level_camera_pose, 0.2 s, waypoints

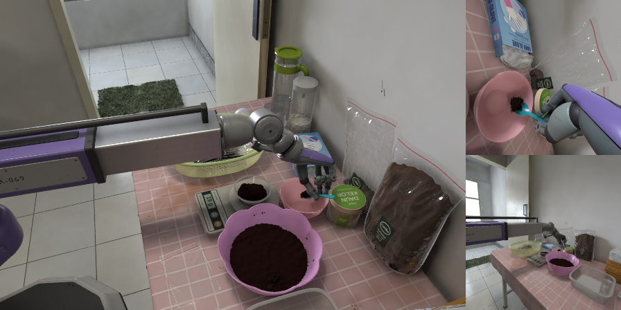R 208 621 569, 25 83 -50, 86 4 51, 4, tips 14 39 123, 22 57 122, 4 59 120, -9 31 78, -18 32 70. Camera 727, 0 66 75, 100 0 0
R552655392525583450586504551004t500500500i500500500m500500500r500500500l500500500

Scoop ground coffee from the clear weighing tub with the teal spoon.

R551655394533571438586504550000t500510496i500496499m500496498r500500499
